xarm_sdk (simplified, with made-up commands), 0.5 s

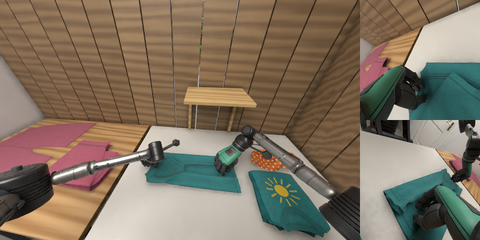R 521 -142 816, 0 0 -100, -51 86 0, 12, tips 15 33 124, 21 60 125, 4 60 125, -13 61 122, -28 63 109. L 512 215 815, 0 0 -100, -71 -71 0, 11, tips 15 -34 124, 21 -60 125, 4 -60 125, -12 -61 122, -28 -63 110. Base. Camera 134 14 1344, 83 13 -54, 15 -99 -1
right.set_servo_cartesian([520.8, -142.5, 815.8, 179.9, -0.1, -149.7])
right.set_gripper_position(108)
right.move_thumb(15.3, 32.9, 124.5)
right.move_index(20.7, 60.2, 125.3)
right.move_middle(4.2, 59.9, 125.1)
right.move_ring(-12.6, 61.1, 121.5)
right.move_little(-27.9, 62.8, 109.3)
left.set_servo_cartesian([511.7, 214.6, 814.9, -179.8, 0.1, -45.0])
left.set_gripper_position(100)
left.move_thumb(14.8, -33.7, 124.2)
left.move_index(20.7, -59.9, 125.0)
left.move_middle(4.0, -60.1, 125.0)
left.move_ring(-12.4, -61.1, 121.8)
left.move_little(-27.7, -62.6, 109.6)
base.move(0.0, 0.0, 0.0)

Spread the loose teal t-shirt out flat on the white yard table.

right.set_servo_cartesian([509.7, -143.4, 811.4, 179.7, -0.2, -153.2])
right.set_gripper_position(103)
right.move_thumb(14.3, 33.8, 124.5)
right.move_index(21.7, 60.2, 125.3)
right.move_middle(4.2, 60.7, 125.4)
right.move_ring(-12.6, 61.0, 121.5)
right.move_little(-27.8, 62.8, 109.3)
left.set_servo_cartesian([522.7, 214.3, 812.6, -179.9, 0.2, -48.4])
left.set_gripper_position(106)
left.move_thumb(14.9, -33.7, 124.5)
left.move_index(21.7, -60.9, 126.0)
left.move_middle(4.0, -60.2, 125.2)
left.move_ring(-12.4, -61.0, 121.9)
left.move_little(-27.6, -62.6, 109.6)
